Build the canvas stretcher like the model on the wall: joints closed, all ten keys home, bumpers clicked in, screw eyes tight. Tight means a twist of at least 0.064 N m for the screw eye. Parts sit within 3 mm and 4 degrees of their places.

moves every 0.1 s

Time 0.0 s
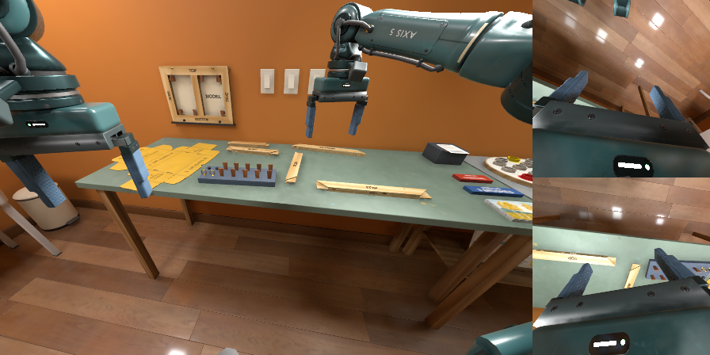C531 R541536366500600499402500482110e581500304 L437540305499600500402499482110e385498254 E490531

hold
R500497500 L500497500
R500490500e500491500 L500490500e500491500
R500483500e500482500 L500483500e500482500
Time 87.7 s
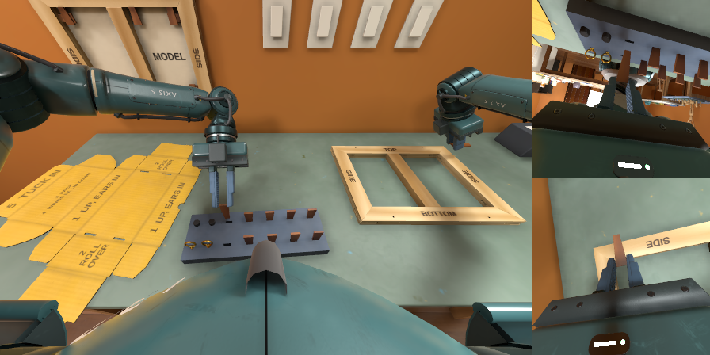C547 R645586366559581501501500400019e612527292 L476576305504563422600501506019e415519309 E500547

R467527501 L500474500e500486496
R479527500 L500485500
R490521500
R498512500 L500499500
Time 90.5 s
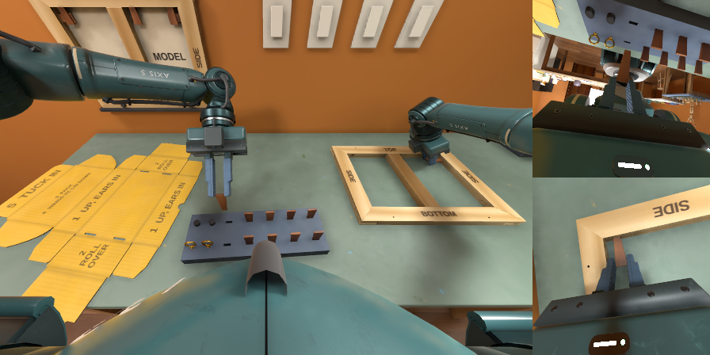C547 R640603368559581501502500400020e609534296 L476568305504563422600501506019e415515307 E500547

hold
hold
R504502499
R507501499
R509501499
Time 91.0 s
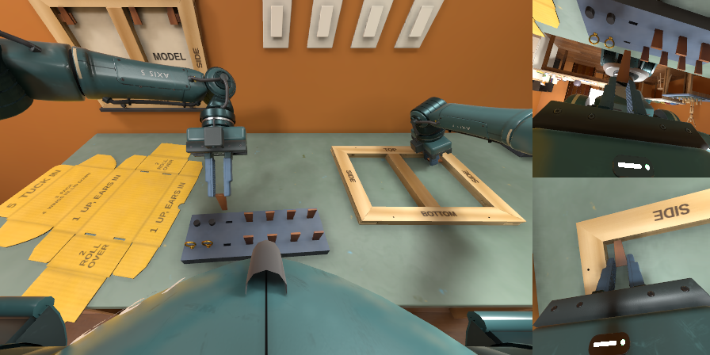C547 R642603367559581501503500400020e609534295 L476568305504563422600501506019e415515307 E500547

R507500500
R505500500
R504500500
hold
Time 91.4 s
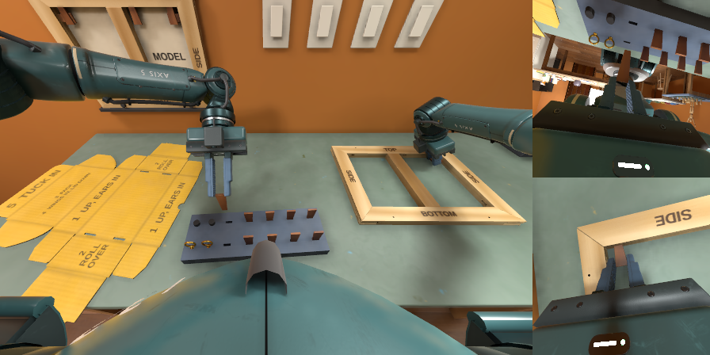C547 R644602367559581501503500400020e610534295 L476568305504563422600501506019e415515307 E500547

hold
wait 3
R500500500500500500490
R500500500500500501510
hold
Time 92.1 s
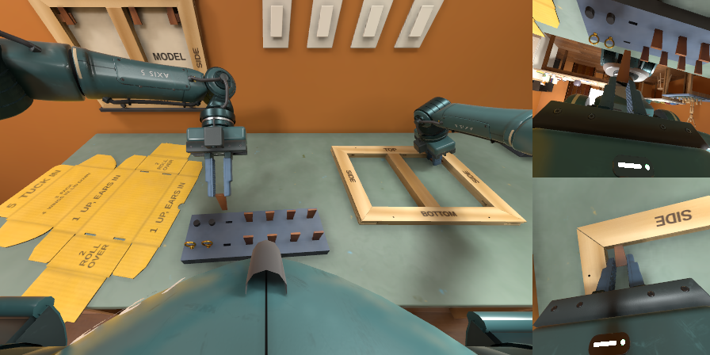C547 R644603367558581501503500400024e610534295 L476568305504563422600501506019e415515307 E500547

R500500500500500500500
hold
hold
R500500500500500500491
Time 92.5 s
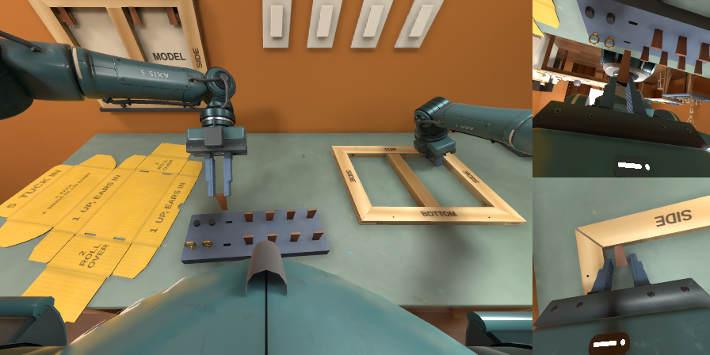C547 R644602367558581501503500400030e610534295 L476568305504563422600501506019e415515307 E500547

hold
hold
hold
hold
R500489500 L489501502503502500500
